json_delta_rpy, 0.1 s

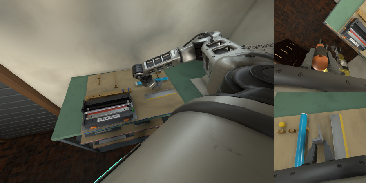R 355 -403 44, -16 -62 -77, -97 24 0, 19. L 336 249 370, 0 0 -100, 0 -100 0, 33. Base. Head -38 51. Camera 100 -46 502, 50 -38 -78, -61 -79 0

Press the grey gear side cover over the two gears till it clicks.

{"right": {"position": {"x": -1.9, "y": 7.4, "z": 8.1}, "rotation": {"roll": 2.5, "pitch": 2.8, "yaw": 1.9}, "grip": 0.00}, "left": {"grip": 0.00}}
